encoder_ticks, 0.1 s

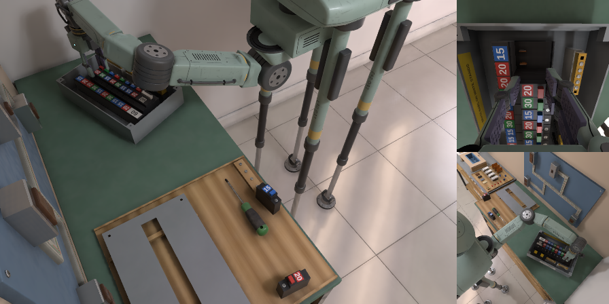R joints 1 111 90 81 69 93 -12, 642 -391 93, 0 0 -100, -94 -33 0, 39. Torso joints 560. Base. Camera 792 680 923, -32 -51 -80, -84 54 -1
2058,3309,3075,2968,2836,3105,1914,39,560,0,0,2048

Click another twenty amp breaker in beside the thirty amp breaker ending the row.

2056,3296,3087,2977,2845,3092,1912,30,560,0,0,2048
